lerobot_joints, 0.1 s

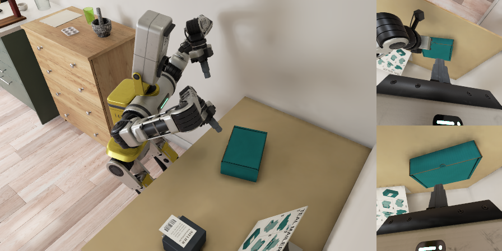R joints 121 3 -100 125 -104 88 124, 353 33 168, 67 -1 -74, 1 100 0, 0. L joints 151 59 -87 128 -47 92 66, 257 157 352, 36 -24 -90, 23 96 -16, 0. Torso joints 304. Base. Camera 593 -911 1082, -28 68 -68, 94 35 -3
{"right_j1.pos": 121.5, "right_j2.pos": 2.6, "right_j3.pos": -100.0, "right_j4.pos": 124.7, "right_j5.pos": -104.5, "right_j6.pos": 87.9, "right_j7.pos": 123.8, "right_grip.pos": 0, "left_j1.pos": 151.1, "left_j2.pos": 59.0, "left_j3.pos": -87.4, "left_j4.pos": 127.6, "left_j5.pos": -47.1, "left_j6.pos": 91.6, "left_j7.pos": 66.5, "left_grip.pos": 0, "t1.pos": 304.5, "forward.pos": 0.0, "left.pos": 0.0, "turn_left.pos": 0.0}

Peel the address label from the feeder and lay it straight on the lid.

{"right_j1.pos": 121.5, "right_j2.pos": 2.6, "right_j3.pos": -100.0, "right_j4.pos": 124.7, "right_j5.pos": -104.5, "right_j6.pos": 88.0, "right_j7.pos": 123.8, "right_grip.pos": 0, "left_j1.pos": 151.0, "left_j2.pos": 58.9, "left_j3.pos": -87.4, "left_j4.pos": 127.6, "left_j5.pos": -47.3, "left_j6.pos": 91.5, "left_j7.pos": 66.5, "left_grip.pos": 0, "t1.pos": 304.5, "forward.pos": -15.6, "left.pos": 0.4, "turn_left.pos": -3.9}
